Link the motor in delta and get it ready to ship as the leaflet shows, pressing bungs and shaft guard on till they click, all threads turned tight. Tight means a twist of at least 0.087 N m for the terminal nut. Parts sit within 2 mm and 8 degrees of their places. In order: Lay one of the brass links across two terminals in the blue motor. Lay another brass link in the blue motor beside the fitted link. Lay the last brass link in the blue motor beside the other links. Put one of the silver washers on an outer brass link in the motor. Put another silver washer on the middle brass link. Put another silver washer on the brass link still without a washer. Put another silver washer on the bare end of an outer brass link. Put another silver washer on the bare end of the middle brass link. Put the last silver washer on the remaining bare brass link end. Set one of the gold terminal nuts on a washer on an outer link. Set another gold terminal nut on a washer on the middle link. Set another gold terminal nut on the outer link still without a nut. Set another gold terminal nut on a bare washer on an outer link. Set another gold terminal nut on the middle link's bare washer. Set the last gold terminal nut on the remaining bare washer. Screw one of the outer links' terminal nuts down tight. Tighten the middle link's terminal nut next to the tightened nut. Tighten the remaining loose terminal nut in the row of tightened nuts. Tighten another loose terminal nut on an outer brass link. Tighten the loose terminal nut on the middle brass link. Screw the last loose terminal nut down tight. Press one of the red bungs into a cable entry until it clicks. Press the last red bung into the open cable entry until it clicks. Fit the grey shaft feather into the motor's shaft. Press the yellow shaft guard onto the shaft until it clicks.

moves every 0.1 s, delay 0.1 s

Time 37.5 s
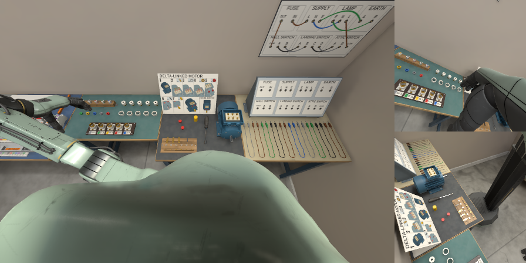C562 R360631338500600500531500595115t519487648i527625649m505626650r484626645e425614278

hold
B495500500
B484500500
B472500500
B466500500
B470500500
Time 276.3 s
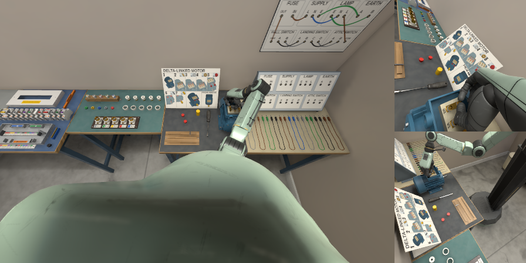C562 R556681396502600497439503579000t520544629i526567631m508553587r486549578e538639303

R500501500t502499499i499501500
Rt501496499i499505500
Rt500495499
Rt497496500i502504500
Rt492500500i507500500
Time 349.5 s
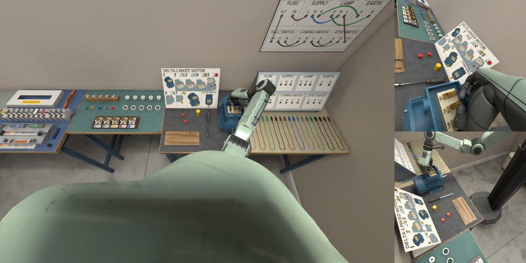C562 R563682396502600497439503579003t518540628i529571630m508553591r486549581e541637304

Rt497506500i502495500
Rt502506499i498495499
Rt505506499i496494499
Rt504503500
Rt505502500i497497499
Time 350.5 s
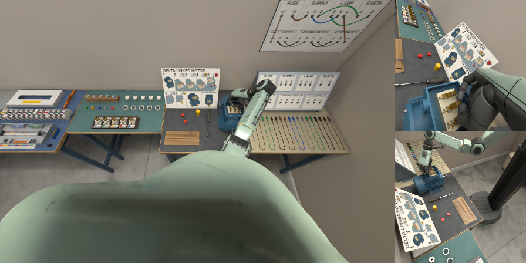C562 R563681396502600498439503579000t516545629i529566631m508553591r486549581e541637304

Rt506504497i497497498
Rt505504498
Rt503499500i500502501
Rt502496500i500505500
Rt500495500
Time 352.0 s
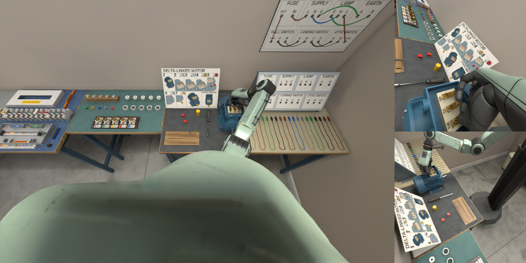C562 R563681396502600498439503579000t513548628i533564631m508553591r486549581e541637304

Rt506502499i497497498
Rt507502498i496498497
Rt507502498i496498498
Rt507503497i496497497
Rt506504497i497497498
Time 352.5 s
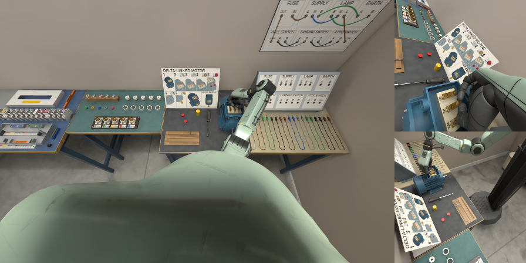C562 R563681396502600497439503579000t517545629i528566631m508553591r486549581e541637304

Rt506504497
Rt503500500i499501500
Rt502497500i499504500
Rt501495500i499506500
Rt499496500i501504500
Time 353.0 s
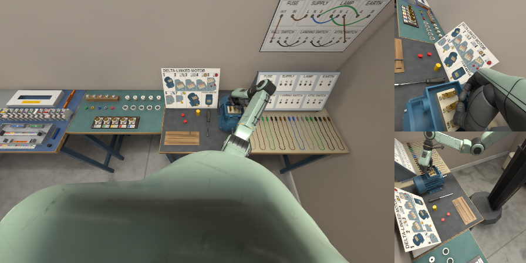C562 R563681396502600497439503579000t522543629i525568630m508553591r486549581e541637304

Rt494498500i506501500
Rt489502500i509497500
Rt489505500i509495500
Rt493506500i505494500
Rt498506500i501495500
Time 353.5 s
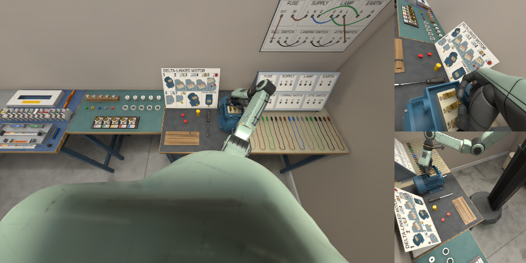C562 R563681396502600497439503579000t515542628i533569630m508553591r486549581e541637304

Rt502506499i497494499
Rt505506499i496494499
Rt505503499i497497499
Ri497497498
Rt506502499i497498498
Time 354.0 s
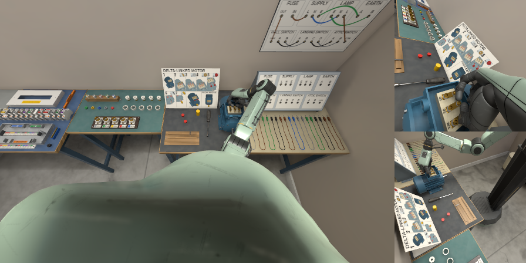C562 R563681396502600498439503579000t513548628i533564631m508553591r486549581e541637304

Rt506502499i496498498
Rt507502498i496498498
Rt507503498i496497498
Rt507503497i497497497
Ri497497498
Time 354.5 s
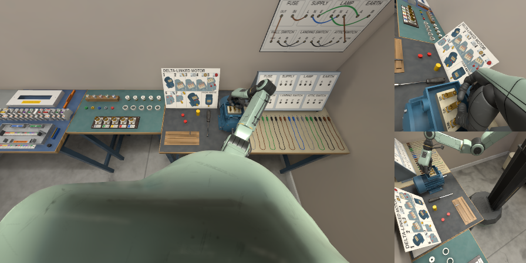C562 R563681396502600497439503579000t518544629i528566631m508553591r486549581e541637304

Rt506504497
Rt502498499i499502500
Rt501495500i499505500
Ri500505500
Rt495497500i503503500
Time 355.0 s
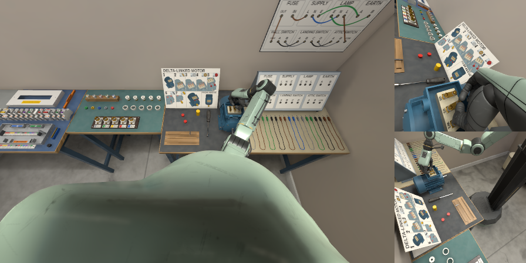C562 R563682396502600497439503579000t523542628i524569630m508553591r486549581e541637304

Rt491501500i508499500
Rt489504500i510496500
Rt492506500i507495500
Rt496506500i502495500
R500502500t500506500i498495500
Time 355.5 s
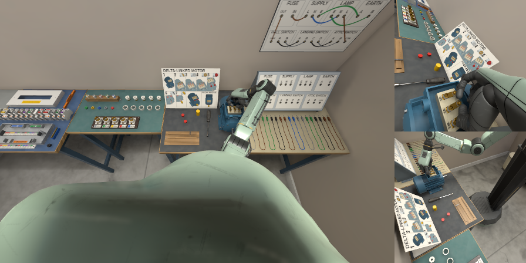C562 R563681396502600498439503579000t513543628i534567630m508553591r486549581e541637304

Rt504506500i496494499
Rt505504500
hold
Rt505502499i497497498
Rt506501499
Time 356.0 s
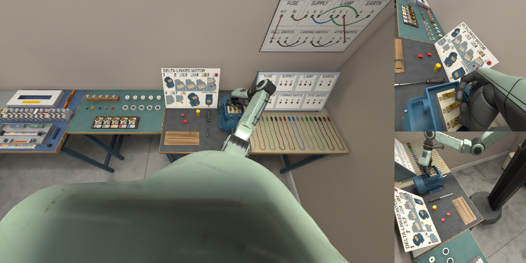C562 R563681396502600498439503579000t513548629i532564631m508553591r486549581e541637304

Rt507501498i496498498
Rt508502498i496498498
Rt507503497i496498497
Rt506504497i497497498
Rt506504497
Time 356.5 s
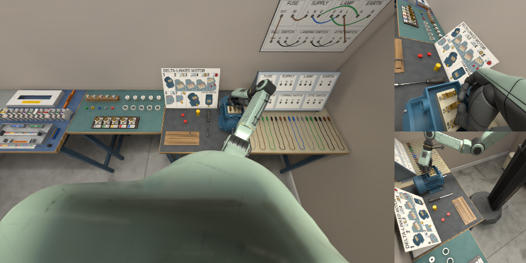C562 R563681396502600498439503579000t519544629i527567631m508553591r486549581e541637304

Rt503499500i499501501
Rt501496500i499504500
Rt500495500i499506500
Rt498496500i502504500
Rt493499500i506501500
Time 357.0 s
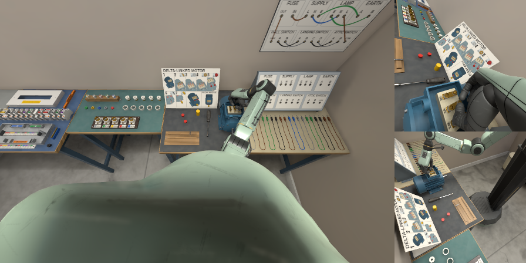C562 R563682396502600497439503579002t522541628i524570630m508553591r486549581e541637304

Rt489503500i509496500
Rt489505500i509495500
Rt495506500i505494500
Rt499506500i500495500
Rt503506500i496494499
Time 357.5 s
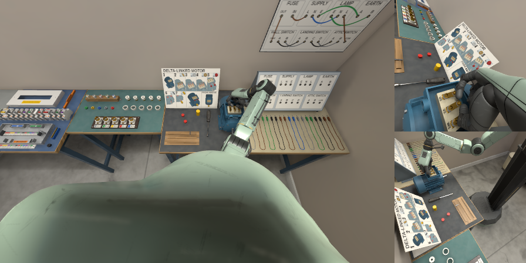C562 R563681396502600498439503579000t512545628i535566630m508553591r486549581e541637304

Rt505505499i496495498
Rt504503500i497497499
Rt505502499
Rt506502499i497497498
Rt507502499i496498498
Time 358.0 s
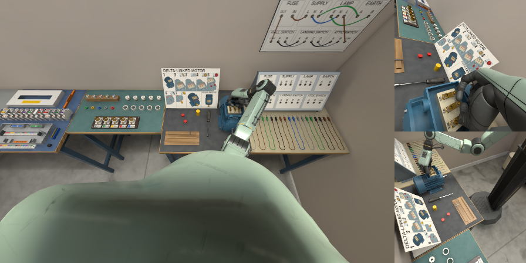C562 R563681396502600498439503579000t513548628i532564631m508553591r486549581e541637304

Rt508502498i496498498
Rt507503498i496497498
Rt507503497i497497498
hold
hold
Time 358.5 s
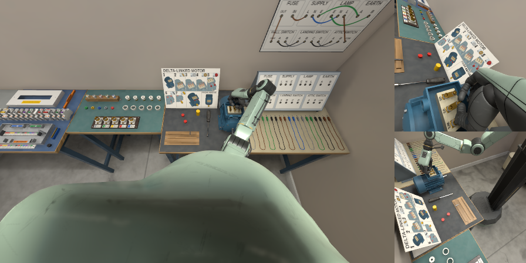C562 R563681396502600498439503579000t519544629i526567631m508553591r486549581e541637304

Rt502498500i499503500
Rt501495500i499506500
Rt499495500i500505500
Rt494497500i504502500
Rt490501500i508498500
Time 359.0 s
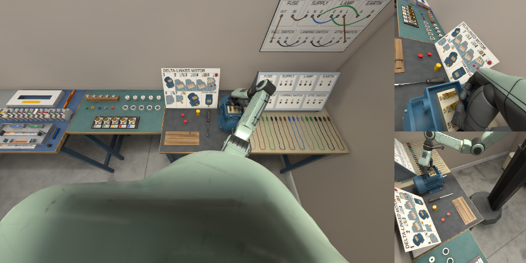C562 R563682396502600497439503579003t523541628i524571630m508553591r486549581e541637304

Rt489505500i510495500
Rt493506500i507495500
Rt497506500i502495500
Rt501506500i497495500
Rt504506499i496494499
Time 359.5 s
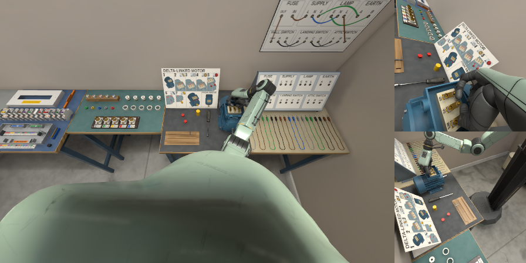C562 R563681396502600498439503579000t512546628i535566630m508553591r486549581e541637304

Rt504503499
Rt505502499i497497498
hold
Rt506502499i496498498
Rt507502498i496498497
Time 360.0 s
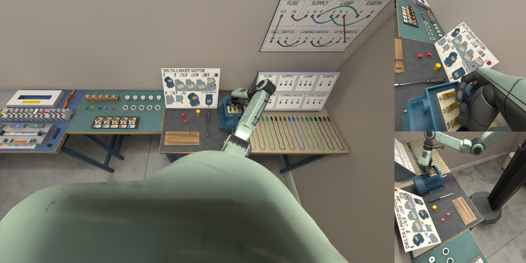C562 R563681396502600498439503579000t513547628i531565631m508553591r486549581e541637304

Rt508502498i496497498
Rt507503498i496497498
Rt506504498
hold
Rt503499499i500502500
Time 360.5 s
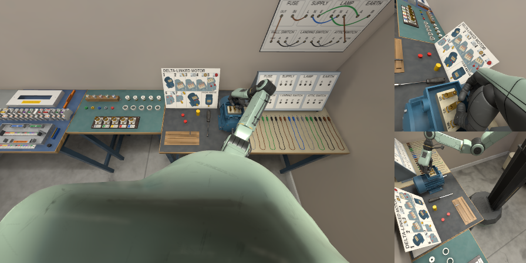C562 R563681396502600498439503579000t520544629i525567631m508553591r486549581e541637304

Rt502496499i500505500
Rt501495499
Rt496496500i502504500
Rt492500501i507500500
Rt489503501i510496500
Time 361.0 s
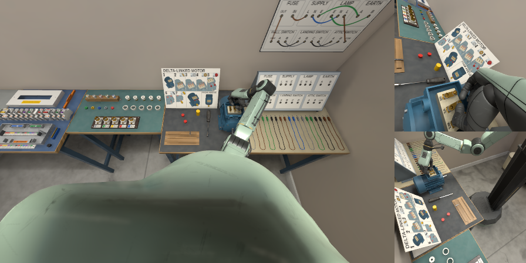C562 R563682396502600497439503579003t522540627i525572631m508553591r486549581e541637304

Rt490505500i508495500
Rt495506500i503494500
Rt499506500i499495500
Rt503506500i496494499
Rt505504500
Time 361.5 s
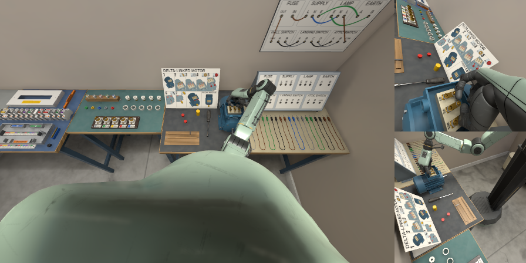C562 R563681396502600498439503579000t512547628i534565630m508553591r486549581e541637304

Ri497497499
R500503500t505502499i497497498
Rt506501499
Rt507502498i496498498
Rt508502498i496498498
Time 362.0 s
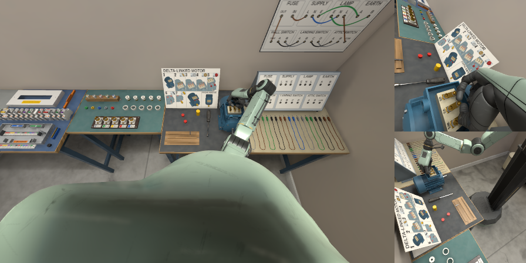C562 R563681396502600498439503579000t513546629i531565631m508553591r486549581e541637304

Rt508503498i496498498
Rt507504497i497497498
hold
Rt503499499i499501500
Rt501497499i499504500
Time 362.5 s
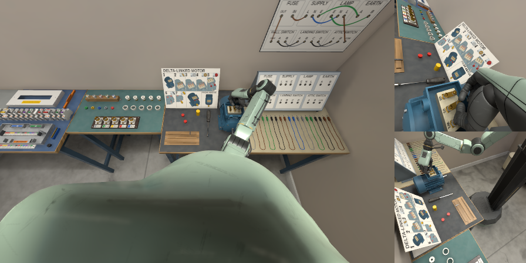C562 R564681396502600498439503579000t521544629i525567631m508553591r486549581e541637304

Rt501495500i499506500
Rt498496500i501504500
Rt494498501i505501500
Rt490502500i509497500
Rt489505500i509495500
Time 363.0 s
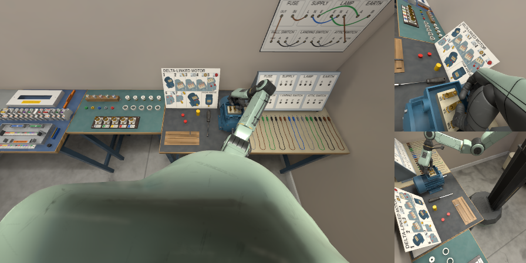C562 R563682396502600497439504579003t521540628i526572631m508553591r486549581e541637304

Rt493505500i505495500
Rt497506500i501495500
Rt502505500i497494499
Rt504505500i496494499
Rt504503500i497497499
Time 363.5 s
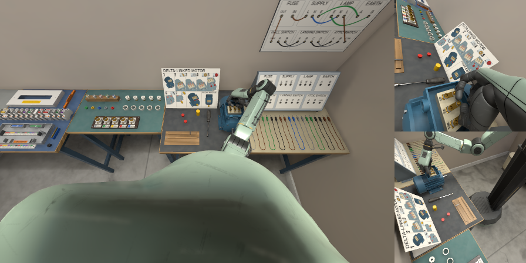C562 R564681396502600498439503579000t512548628i533564630m508553591r486549581e541637304

Rt505502499
Rt506502499i497497498
Rt507502499i497497498
Rt507502498i496498497
Rt507503498i496497498
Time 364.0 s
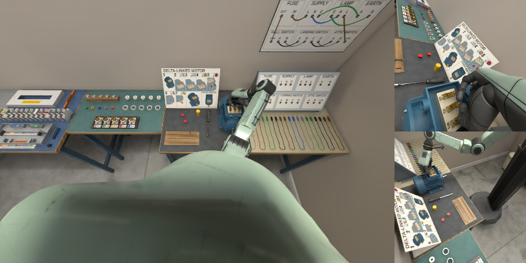C562 R563681396502600498439503579000t515546629i530565631m508553591r486549581e541637304

Rt506503497i496497498
Rt506504497
hold
Rt503499500i500502500
Rt501496500i499505500
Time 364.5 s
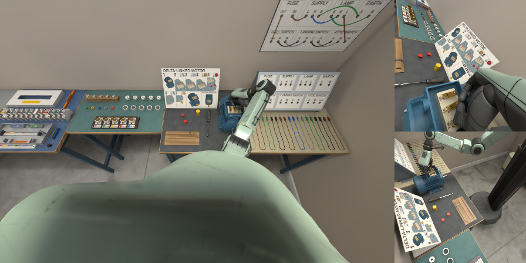C562 R563682396502600498439503579000t521543629i525567630m508553591r486549581e541637304

Rt500495500i500506500
Rt495496500i503503500
Rt491500500i508499500
Rt489504500i510495500
Rt492506500i507495500
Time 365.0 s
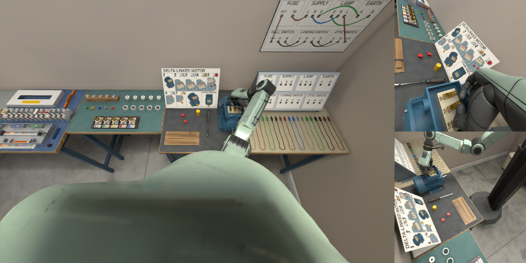C562 R563682396502600497439504579003t518540628i528571630m508553591r486549581e541637304

Rt496506500i502495500
Rt500505500i498495500
Rt503505500i496494499
Rt505503500
hold
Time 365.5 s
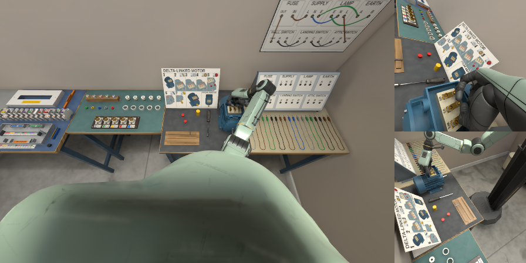C562 R564681396502600498439503579000t513548628i533564630m508553591r486549581e541637304

Ri497497498
Rt506502499
Rt507502498i496498497
Rt508502498i496497498
Rt508503498i496497498
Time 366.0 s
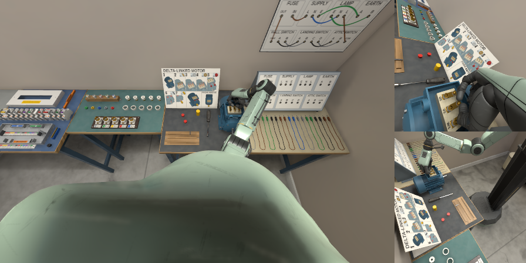C562 R563681396502600498439503579000t515545629i530566631m508553591r486549581e541637304

Ri497497498
Rt506504498
Rt503499500i499501500
Rt501496500i499504500
Rt500495500i499505500
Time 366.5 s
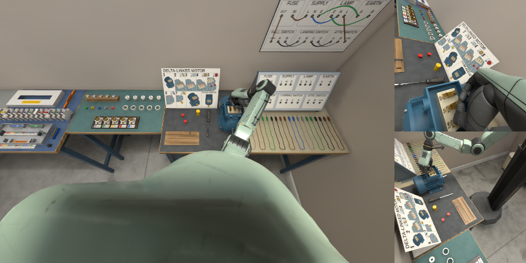C562 R563682396502600497439503579000t522544629i525567631m508553591r486549581e541637304

R500501500t498496500i502504500
Rt493498500i506500500
Rt489502501i510497500
Rt489504501i509495500
Rt494505500i504495499
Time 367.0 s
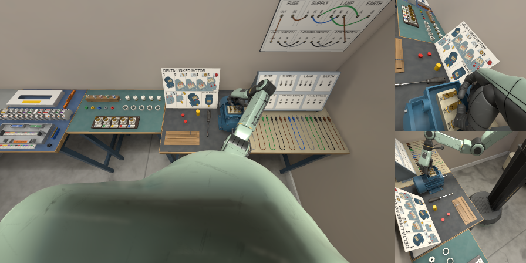C562 R563682396502600497439504579002t516541628i530571631m508553591r486549581e541637304

Rt497506499i500495499
Rt502506499i497494499
Rt504505499i496494499
Rt504503500i497497500
Rt505502499
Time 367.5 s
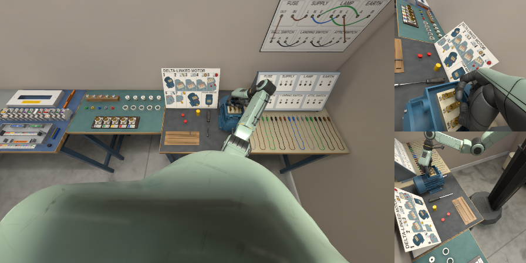C562 R564681396502600498439503579000t513548628i533564630m508553591r486549581e541637304

Rt506502499i497497498
Rt507502499i496497498
Rt508502498i495498497
Rt509502498
Rt509503498i497496498
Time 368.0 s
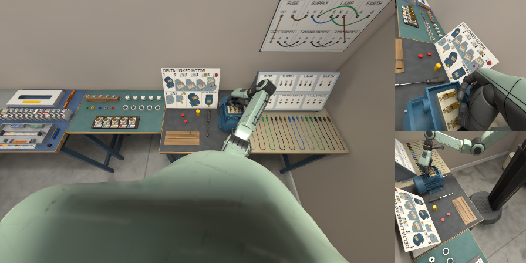C562 R564681396502600498439503579000t515545629i529567631m508553591r486549581e541637304

hold
Ri499496498
Rt504497500i499503500
Rt502495500i499505500
R499501499t499495500i500505500
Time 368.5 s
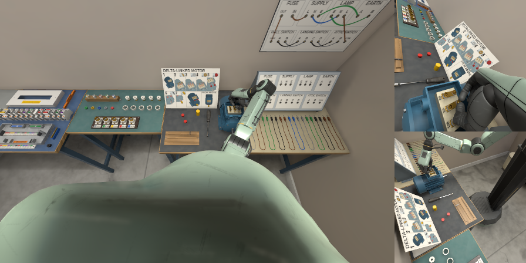C562 R564682396502600497439503579000t522543629i525567631m508553591r486549581e541637304

Rt495497500i504502500
Rt491501500i509498500
Rt488504500i510495500
Rt492505500i506495499
Rt496506500i501495500
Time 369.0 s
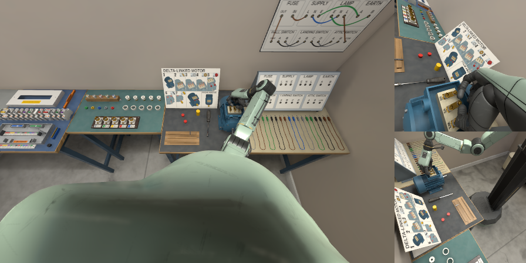C562 R564682396502600497439503579000t516542628i532569631m508553591r486549581e541637304

R500502500t501506500i498495500
Rt504506500i496494499
Rt505503500i497496499
Ri497497498
Rt505502499
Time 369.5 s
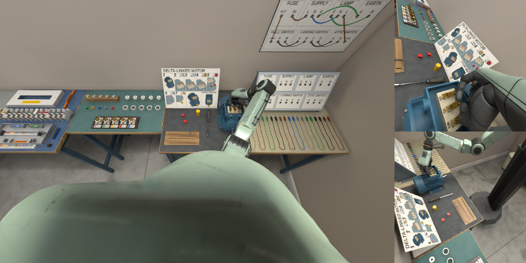C562 R563681396502600498439503579000t513548628i532564631m508553591r486549581e541637304

Rt506502498i496497497
Rt507502498i496497497
Rt509502498i496497497
Rt509502498i497497497
Rt508503498
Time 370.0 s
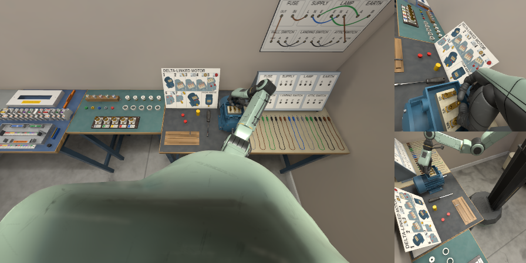C562 R564681396503600498439503579000t515546628i528567631m508553591r486549581e541637304

Rt507504498i499496498
Rt505499500i499501500
Rt502496499i499504500
Rt500495499i499505500
Rt496496500i502504500
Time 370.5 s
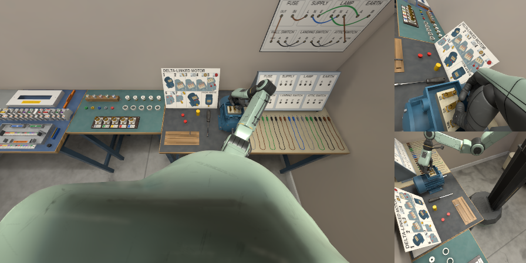C562 R564682396502600497439503579000t523543628i525568630m508553591r486549581e541637304

Rt492500501i507500500
Rt489503501i510496500
Rt490505500i508495500
Rt495506500i503494500
R500501500t499506500i499495500
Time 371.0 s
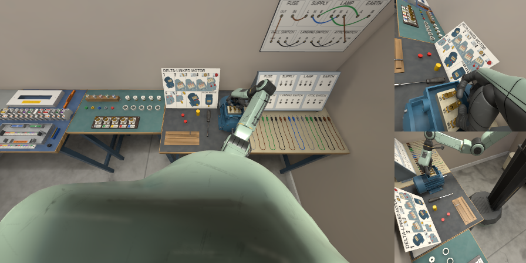C562 R563681396502600497439503579000t514543628i534568630m508553591r486549581e541637304

Rt503506499i496494499
Rt505504500
Rt505503499
Rt505502499i497497498
Rt506502499
